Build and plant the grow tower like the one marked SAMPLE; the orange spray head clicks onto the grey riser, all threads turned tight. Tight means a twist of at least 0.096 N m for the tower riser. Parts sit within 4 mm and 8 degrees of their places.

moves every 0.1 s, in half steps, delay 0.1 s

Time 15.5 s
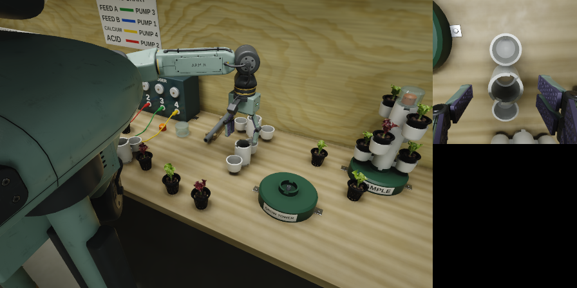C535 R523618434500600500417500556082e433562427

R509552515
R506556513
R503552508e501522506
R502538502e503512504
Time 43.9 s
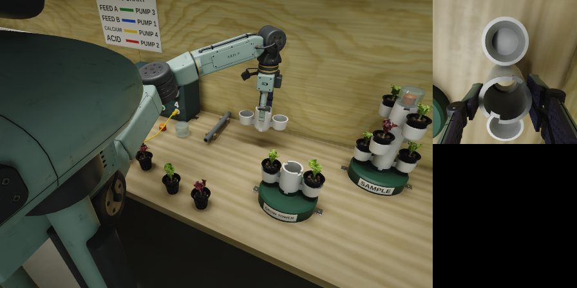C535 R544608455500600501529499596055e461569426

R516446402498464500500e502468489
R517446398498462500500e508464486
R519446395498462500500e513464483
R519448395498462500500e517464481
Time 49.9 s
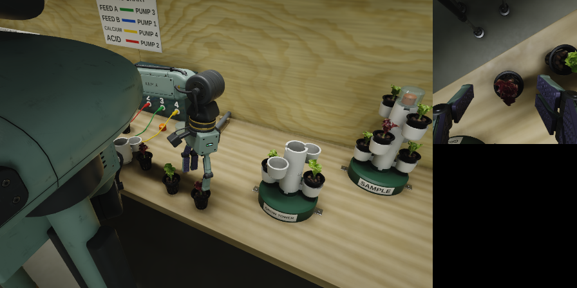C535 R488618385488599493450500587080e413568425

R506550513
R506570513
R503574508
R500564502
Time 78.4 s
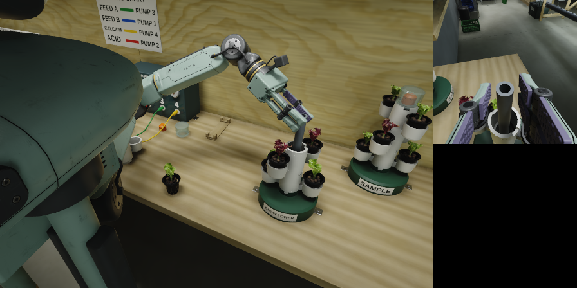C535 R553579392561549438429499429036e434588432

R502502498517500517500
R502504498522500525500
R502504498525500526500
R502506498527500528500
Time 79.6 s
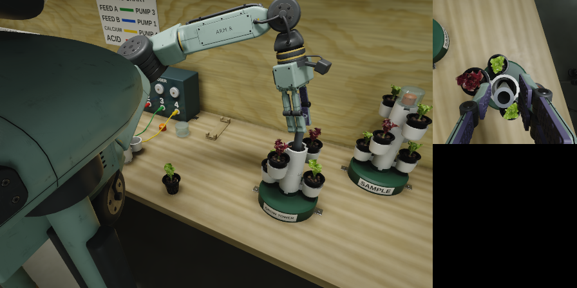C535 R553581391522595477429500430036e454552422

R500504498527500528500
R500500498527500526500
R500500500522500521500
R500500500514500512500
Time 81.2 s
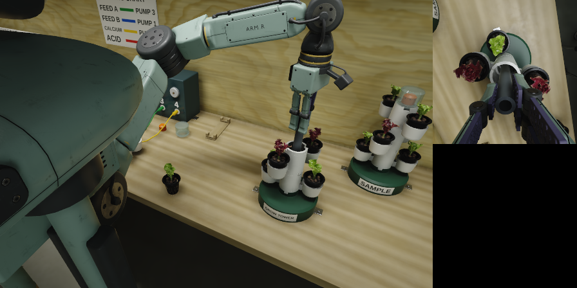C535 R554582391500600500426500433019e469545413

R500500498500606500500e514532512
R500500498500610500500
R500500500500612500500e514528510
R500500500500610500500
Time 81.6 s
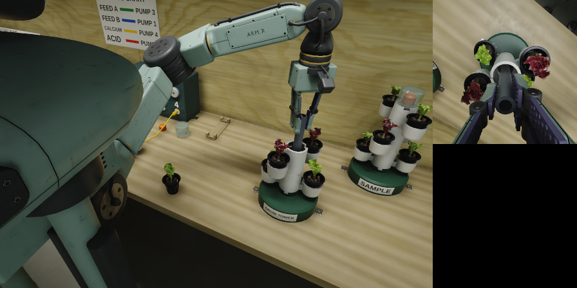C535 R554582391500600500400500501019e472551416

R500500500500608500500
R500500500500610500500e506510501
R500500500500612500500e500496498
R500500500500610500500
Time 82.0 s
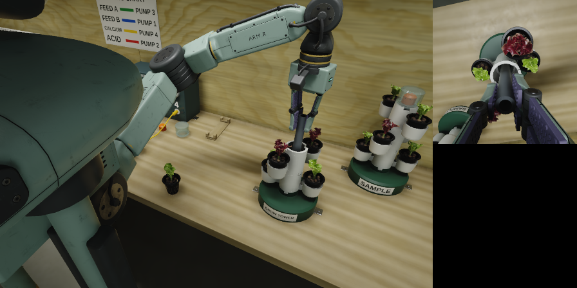C535 R554582391500600500430500572019e475556417

R500500500500610500500e500498500
R500500500500610500500e498496498
R500500500500610500500e496494499
R500500500500612500500e500500500
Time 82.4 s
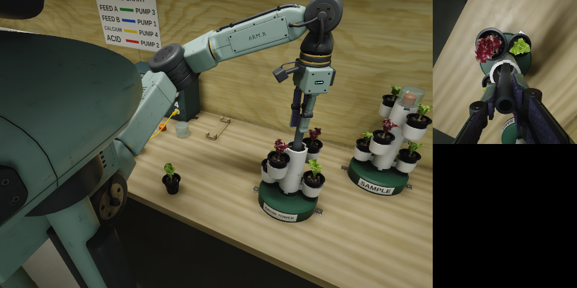C535 R554582391500600500503500600019e475556417

R500500500500610500500e502506502
R500500500500612498500e498498500
R502500500500610498500e498500500
R502500500500608498500e502506502
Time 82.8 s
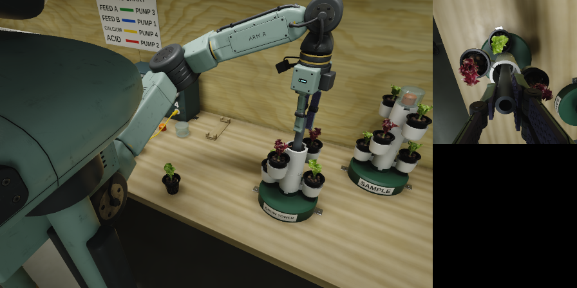C535 R554582391500600500573500568019e475556417

R502500500500610500500e500496498
R502500500500610500500
R502500500500610498500e496498501
R502500500500610498500e496498501
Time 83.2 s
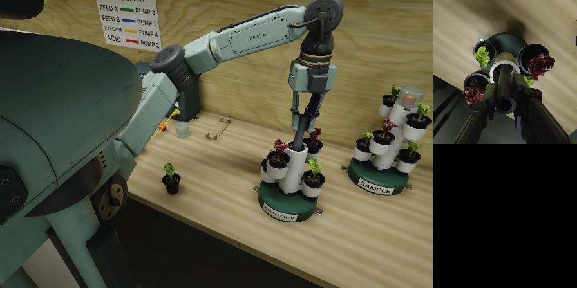C535 R554582391499600500600501496019e475557417

R502500498500610498500e500500500
R502500498500612500500e500496498
R502500498500610500500
R502500498500612498500e500504502
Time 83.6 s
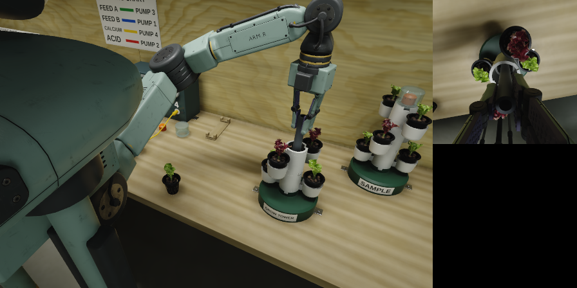C535 R554582391500600500567500426019e475556417

R502500498500610498500e496496501
R502500498500604500500
R502500498500566500500e504508501
hold
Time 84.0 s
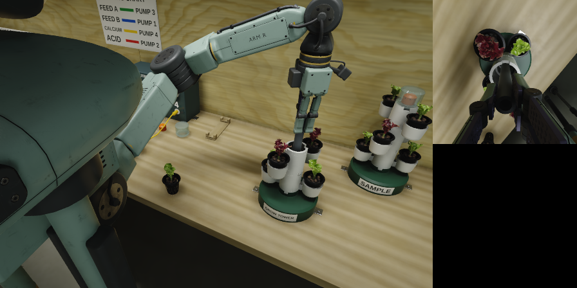C535 R554582391500600501499501400019e475557417

hold
R500500498498500500500
hold
R500500498500500500511
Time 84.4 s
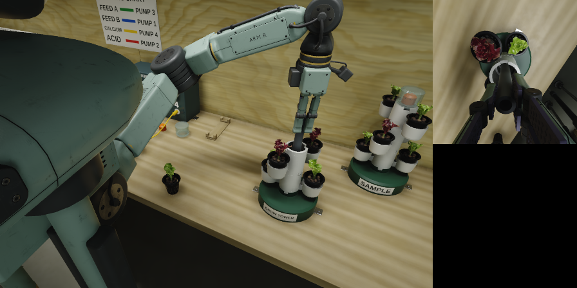C535 R554582391500600500495500400019e475557417

hold
hold
hold
R500500500498492500500
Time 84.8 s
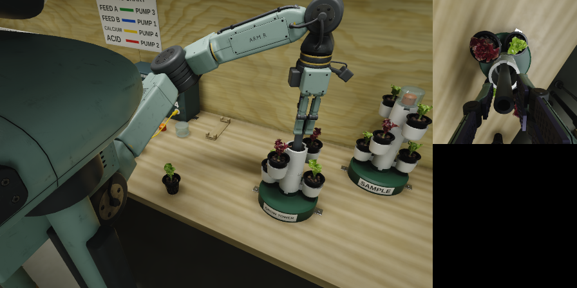C535 R554582391500600501494500400030e475557417

R500500500498454500500
R500500500500414500500e489480496
R500500500500392500500e485470493
R500500500500388500500
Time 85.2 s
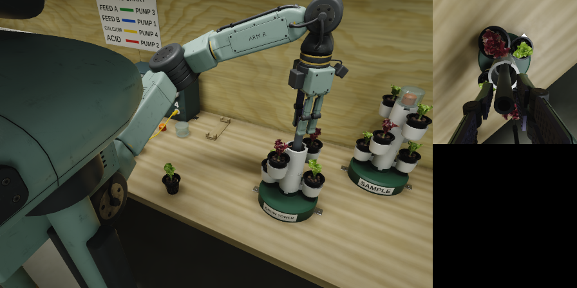C535 R554582391500600500534500406030e474556417

R500500500500388500500e484468491
R500500502500388500500
R500498500500388500500
R500500500500388500500e495490495
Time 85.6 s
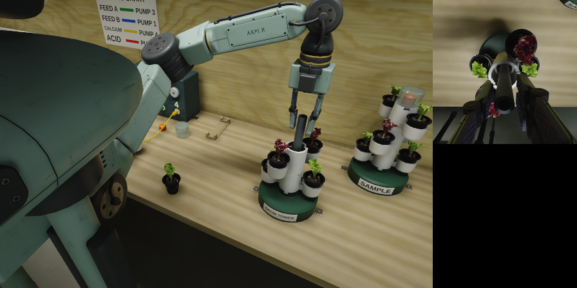C535 R554582391500600500591500459030e471549415

R500500500500388500500
R500500500500390500500e498498500
R500498500500386500500
R500500500500390500500e502504502
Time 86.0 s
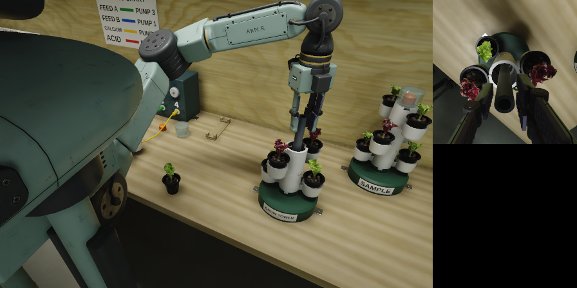C535 R554582391500600500593500538030e470547414

R500500500500388500500
R500502500498388500500e502506502
R500500500500388500500
R500500500500388500500e503506504
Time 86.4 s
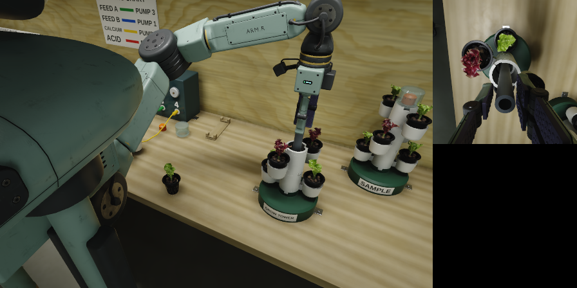C535 R554582391500600500538500593030e470547414

R500498500500386500500
R500502500498390500500e503508504
R500500500500388500500
R500500500500388500500e500500500
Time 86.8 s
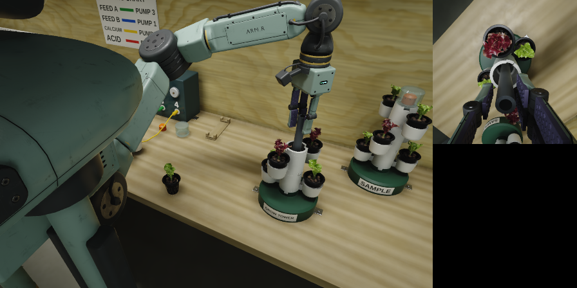C535 R554582391500600500459500591030e470547414

R500500500500388500500
R500502500498390500500e502504502
R498500500500388500500e502504502
R500500500500388500500e502506502
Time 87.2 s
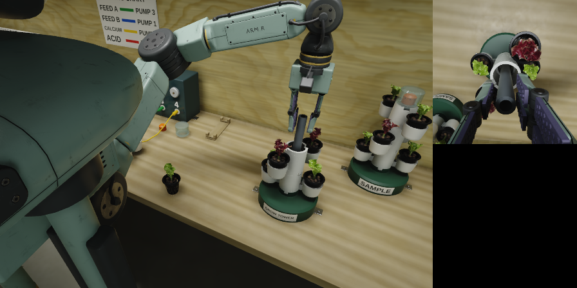C535 R554582391500600500406500534030e470547414

R500498500500388500500e500498498
R500500500500386500500
R500500500500388500500e500498500
R500500500500394500500
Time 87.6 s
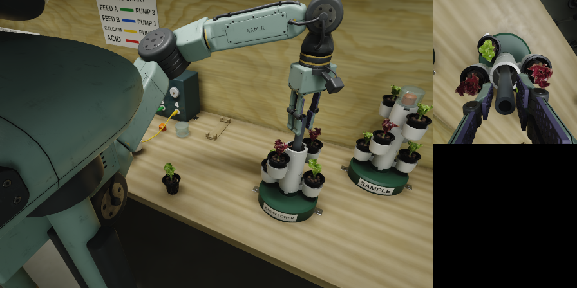C535 R554582391500600500410500456030e470547414

R500502500498434500500
R498500500500476500500
hold
R500500500500500500485
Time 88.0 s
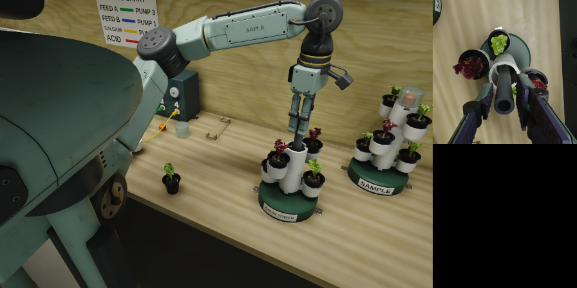C535 R554582391500600500435500424030e470546414

R502500500
hold
hold
hold
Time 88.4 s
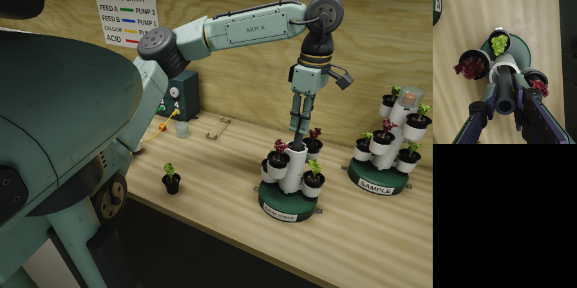C535 R554582391500600500435500424020e470546414

hold
R500500500500508500500
R500500500500546500500
R500500500500586500500e510526510
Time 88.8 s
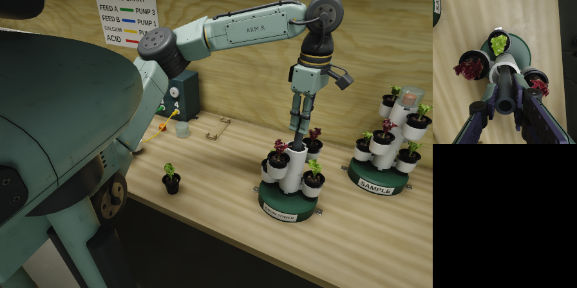C535 R554582391500600500430500428019e470546414

R500500498500608500500
R500500498500612500500
R500500500500612500500e514530510
R500500500500614500500
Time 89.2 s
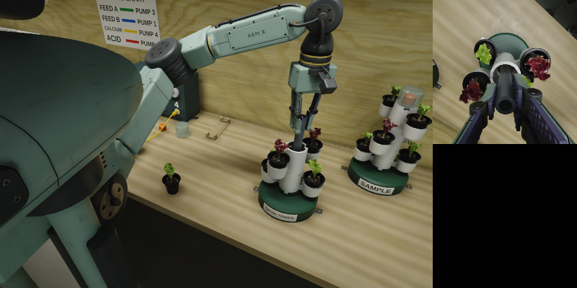C535 R554582391500600500400500496019e473552416

R500500500500614500500e511524506
R500500500500614500500e502502500
R500500500500614500500e500500500
R500500500500612500500e498498500
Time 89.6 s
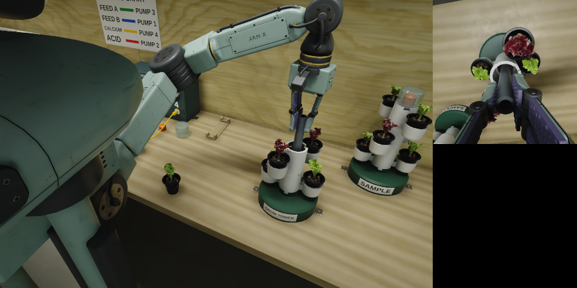C535 R554582391500600500428500570019e475556417

R500500500500614500500e498498500
R500500500500614500500e500500500
R500500500500612500500e498496498
R500500500500614500500e500504500
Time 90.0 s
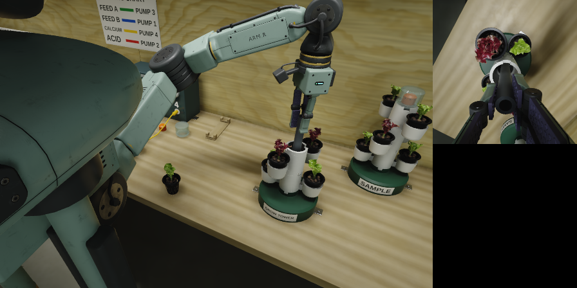C535 R554582391500600500502500600019e475556417

R500500500500614498500e500500500
R502500500500614498500e500500500
R502500500500612500500e500502500
R502500500500614500500e500494498
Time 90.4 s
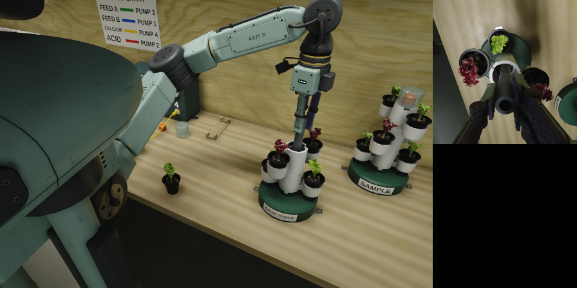C535 R554582391500600500574500567019e474556417

R502500500500612500500
R502500500500612498500e500502502
R502500500500614498500e498500500
R502500498500614498500e498500500
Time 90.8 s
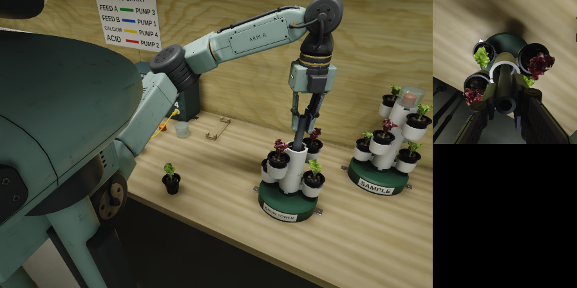C535 R554582391500600500600500493019e475557417

R502500498500614500500e498496498
R502500498500614500500e502506502
R502500498500614498500e500504502
R502500498500612500500e498500500
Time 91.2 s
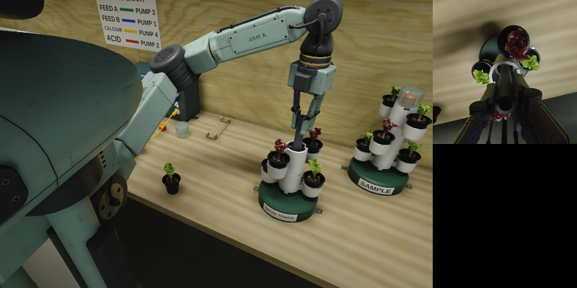C535 R554583391500600500563501423019e475557417

R502500498500614500500e502506502
R502500498498606500500
R500500498498568500500
hold
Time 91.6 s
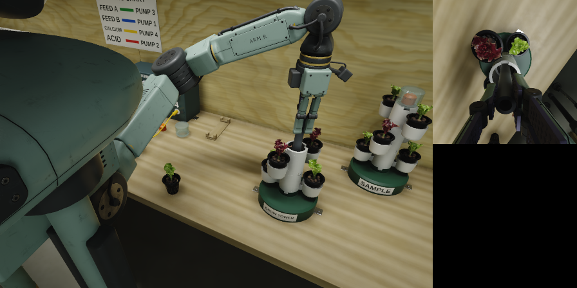C535 R554583391500600500492500400019e476558418

R500500498500504500500
hold
R502500498500500500511
hold
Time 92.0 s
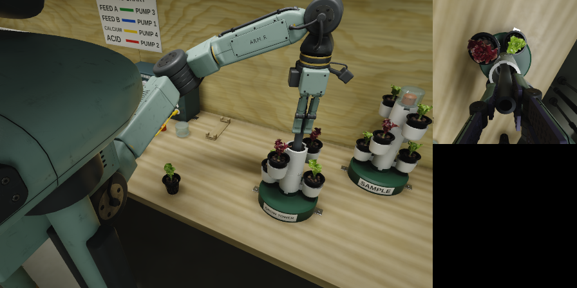C535 R554583391500600500487500401019e476560418

hold
hold
R498500500500492500500
R498500500500454500500e489484498
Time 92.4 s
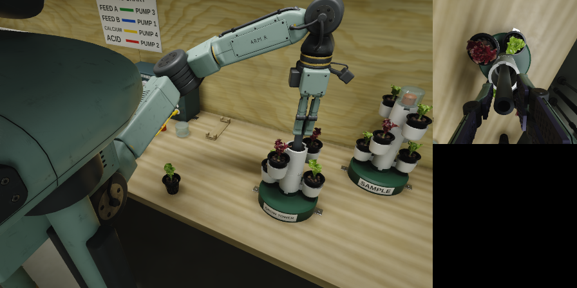C535 R554583391500600500487500401030e477560418

R500500500500414500500
R500500500500392500500e483468493
R500500500500388500500
R500500500500386500500e483470493
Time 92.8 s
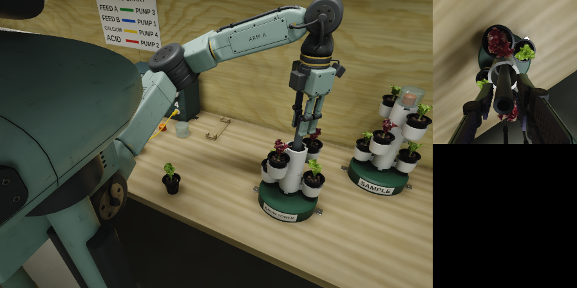C535 R554583391500600500546500411030e474556417

R500500500500386500500
R500498500500388500500e484468489
R500500500500386500500
R500500500500388500500e493490497
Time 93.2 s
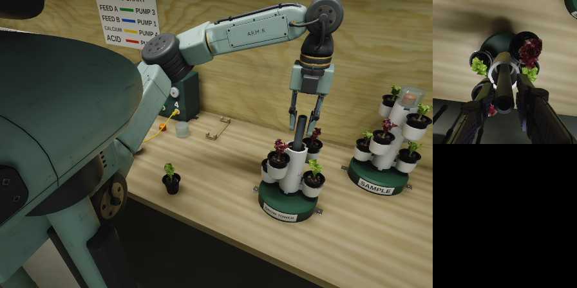C535 R554583391500600500596500473030e471549415

R500500500500390500500
R500500500500388500500e500504502
R500500500500386500500
R500500500500388500500e500502500
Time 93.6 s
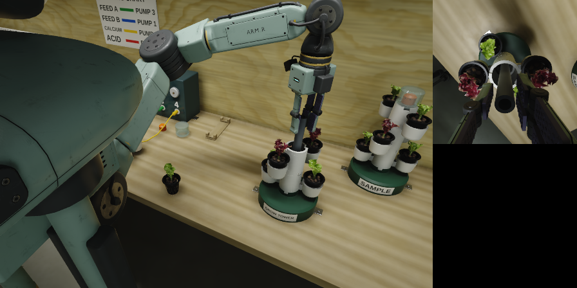C535 R554583391500600500586500551030e471548414

R500500502500388500500
R500500500500388500500e500504502
R500498500500386500500
R500500500500386500500e503506504
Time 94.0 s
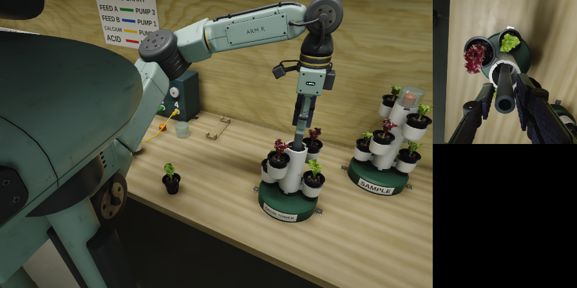C535 R554583391500600500522500598030e470547414

R500500500500388500500
R500502500500386500500e502506502
R500500500500386500500
R500500500500386500500e502506502
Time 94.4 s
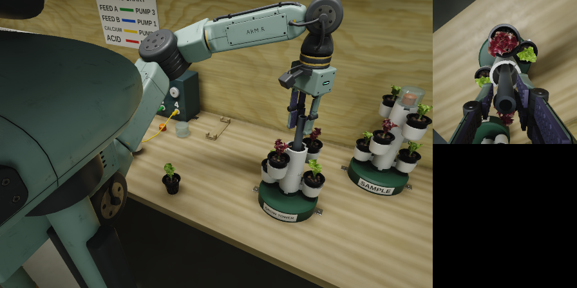C535 R554583391500600500445500583030e470547414

R500498500500386500500
R500500500500388500500e503506504
R500500500500388500500
R500502500500388500500e501508504
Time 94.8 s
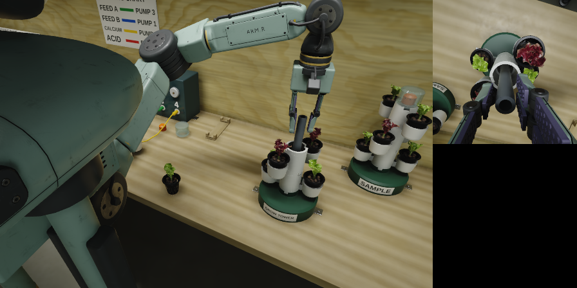C535 R554582391500600500402500517030e470547414

R500500500500386500500
R500500500500388500500
R500498500500394500500
R498500500500430500500
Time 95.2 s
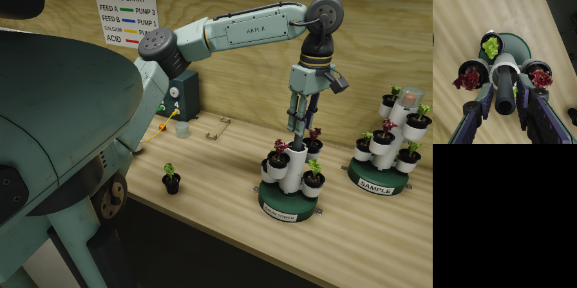C535 R554583391500600500419500441030e470546414

R500500500500472498500
hold
R500500500500500500485
R500500500
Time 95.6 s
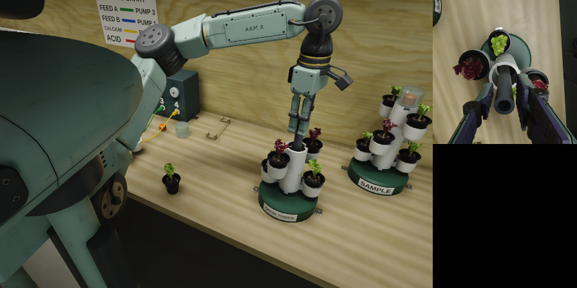C535 R554583391500600500434500425030e469544413

hold
hold
hold
hold
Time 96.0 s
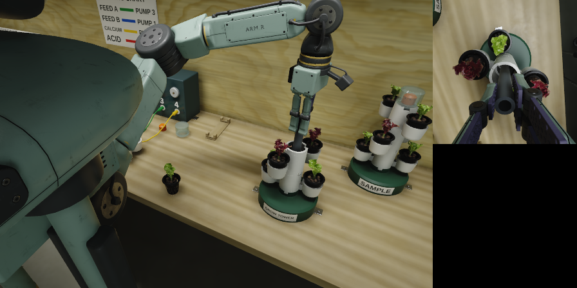C535 R554583391500600500434500425019e469544413

R500500500500508500500
R500500500500546500500e505510503
R500500500500588500500
R500500500500608500500e513532514
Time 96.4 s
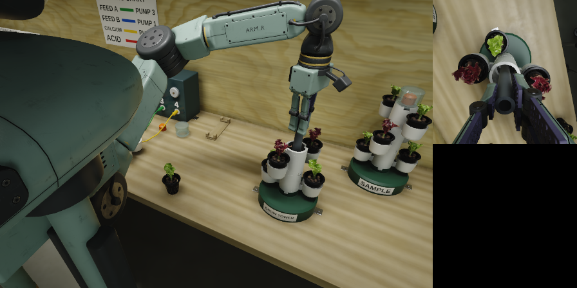C535 R554583391500600500419500441019e469545413

R500500500500612500500
R500500498500612500500e514530512
R500500500500612500500
R500500500500614500500
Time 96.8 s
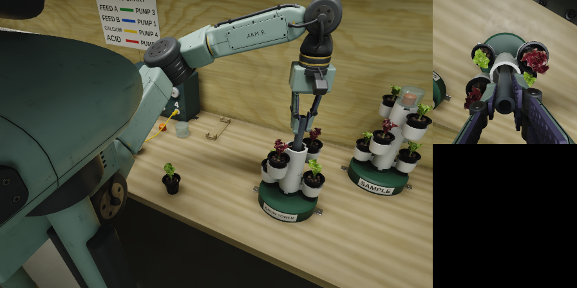C535 R554583391500600500402500518019e472552416

R500500500500612500500e513526506
R500500500500612500500e502502500
R500500498500614500500e500496498
R500500500500614500500e502506502
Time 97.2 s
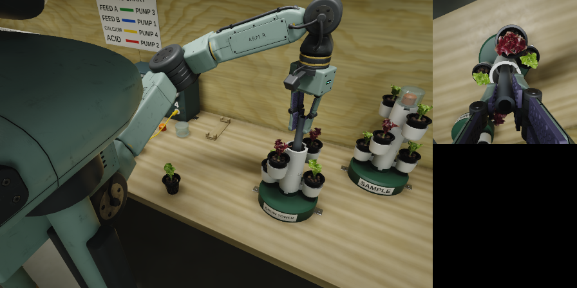C535 R554583391500600500445500584019e474556417

R502500500500612500500e500500500
R500500500500612500500e502502500
R500500500500614500500e496494499
R500500500500616500500e500500500
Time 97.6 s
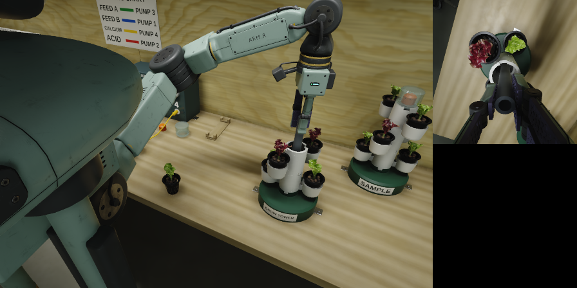C535 R554583391500600500523500597019e475557417

R500500500500614500500e502504502
R502500498500612498500e498500500
R502500498500614498500e500502500
R500500500500612500500e498496498
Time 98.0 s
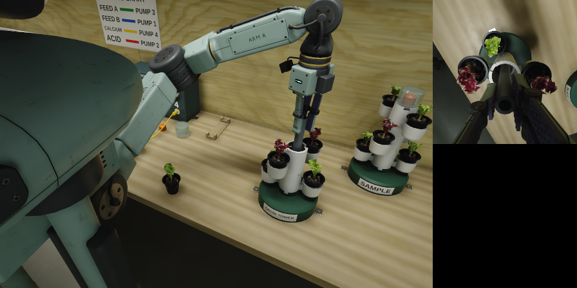C535 R554583391500600500586500550019e475557417

R500500500500614500500e500500500
R500500500500616500500e498496500
R502500500500616500500e498498500
R502500498500612500500e502506502
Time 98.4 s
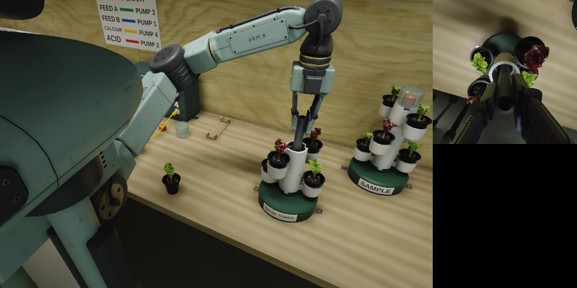C535 R554583391500600500596500471019e474556417

R500500498500612500500e498500500
R500500498500614500500e500502500
R500500498500612500500e507514503
R502500500498614500500e509518503
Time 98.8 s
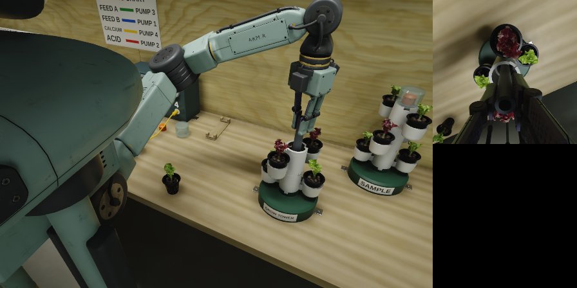C535 R554583391500600501546501411019e474556417

R502500498498608500500e500500500
R500500498500568500500
R500500498500526498500
hold
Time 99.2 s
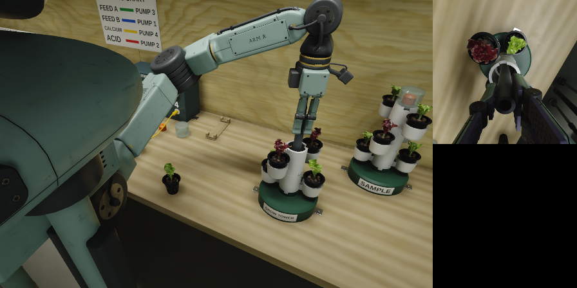C535 R554583391500600500486500401019e475557417

hold
R502500498500498500511
hold
hold
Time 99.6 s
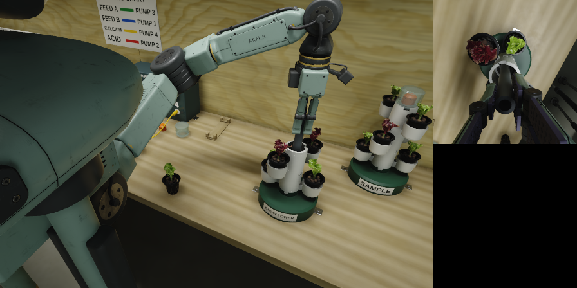C535 R554583391500600500486500401021e475558418

hold
R498500502500492500500
R500500502500456500500e491486497
R500500500498414500500
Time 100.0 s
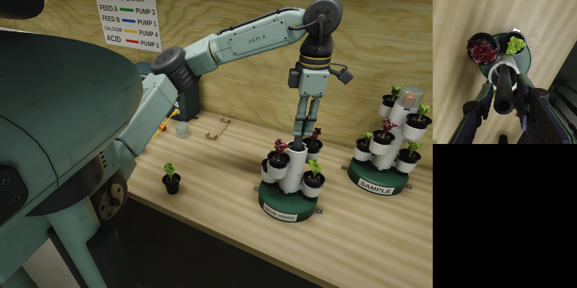C535 R554583391500600500491500400030e475558418

R500500500498390500500e485468493
R500500500500388500500
R498498500500386500500e484464489
R500500500500388500500
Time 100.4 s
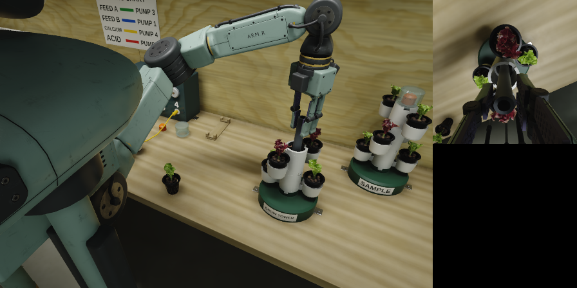C535 R554583391500600500562500422030e472552416

R500500500500386500500
R500500500500388500500e495490495
R500500500500386500500e500502500
R500500502498386500500
